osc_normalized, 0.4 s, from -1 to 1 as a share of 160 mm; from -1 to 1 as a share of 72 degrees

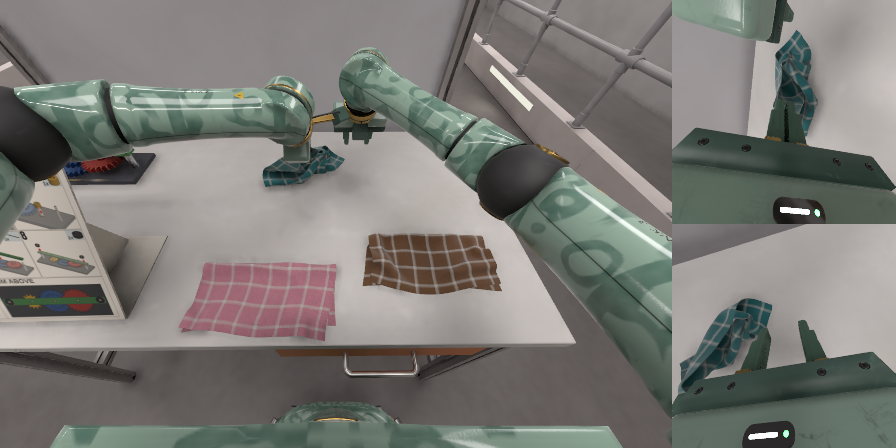R 713 -51 967, 49 -1 -87, 0 -100 2, 40. L 653 75 992, 69 0 -72, -72 -2 -69, 2. Base. Head 0 52. Camera 158 0 1325, 62 0 -79, 0 -100 0

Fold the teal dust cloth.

[0.000, 0.000, 0.000, 0.000, 0.000, 0.000, 0.28, -0.252, 0.045, 0.177, -0.005, 0.173, -0.008, 0.91, 0.000, 0.000, 0.000, 0.000, 0.000]
